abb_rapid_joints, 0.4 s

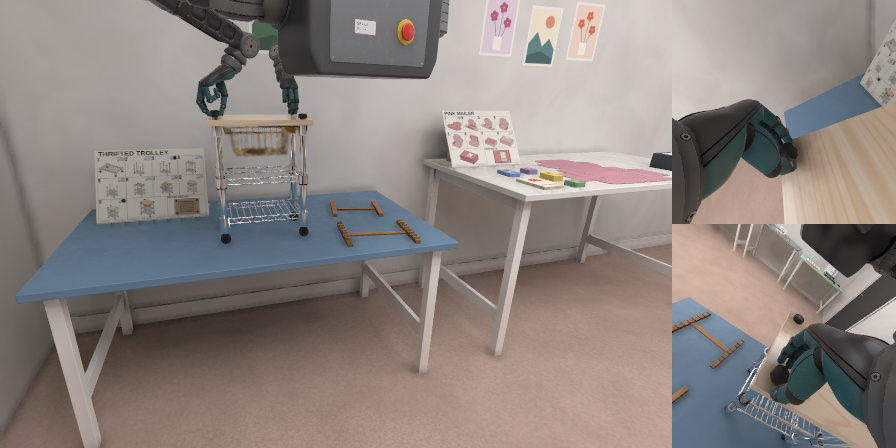R joints 86 6 -97 27 118 -113 -140, 596 -138 444, 0 0 -100, -96 27 0, 38, tips 15 20 124, 24 73 126, 6 73 125, -10 40 66. L joints 105 29 -116 104 86 -103 159, 492 183 449, 0 -1 -100, -4 -100 1, 22, tips 16 -26 125, 24 -63 126, 7 -64 125, -10 -43 55. Torso joints 448. Base. Camera -744 534 529, 78 -52 -34, -54 -84 2
T_ROB_R: MoveAbsJ [86.3,5.8,-96.7,27.3,117.7,-112.9,-139.6], vmax, fine, tool0;
T_ROB_R: g_MoveTo 37.9;
T_ROB_R: Set_thumb [15.4,20.3,124.3];
T_ROB_R: Set_index [24.2,73.4,125.6];
T_ROB_R: Set_middle [6.4,73.1,125.2];
T_ROB_R: Set_ring [-9.8,40.0,66.0];
T_ROB_L: MoveAbsJ [105.4,28.9,-116.5,103.8,85.7,-102.6,158.7], vmax, fine, tool0;
T_ROB_L: g_MoveTo 22.1;
T_ROB_L: Set_thumb [15.8,-26.0,124.6];
T_ROB_L: Set_index [24.1,-62.5,125.8];
T_ROB_L: Set_middle [6.8,-63.8,125.0];
T_ROB_L: Set_ring [-10.2,-42.9,55.3];
Set_torso [448.0];
Set_base [0.0,0.0,0.0];

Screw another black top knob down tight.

T_ROB_R: MoveAbsJ [86.3,5.8,-96.7,27.4,117.7,-112.8,-139.5], vmax, fine, tool0;
T_ROB_R: g_MoveTo 37.8;
T_ROB_R: Set_thumb [15.5,20.4,124.3];
T_ROB_R: Set_index [24.3,74.0,125.0];
T_ROB_R: Set_middle [6.6,73.7,125.3];
T_ROB_R: Set_ring [-9.9,40.8,65.4];
T_ROB_L: MoveAbsJ [107.0,31.5,-116.1,108.7,86.5,-104.4,160.4], vmax, fine, tool0;
T_ROB_L: g_MoveTo 6.9;
T_ROB_L: Set_thumb [18.3,-45.1,119.6];
T_ROB_L: Set_index [22.2,-51.8,122.4];
T_ROB_L: Set_middle [7.0,-57.7,123.3];
T_ROB_L: Set_ring [-10.2,-42.9,55.2];
Set_base [-0.1,-0.1,0.0];
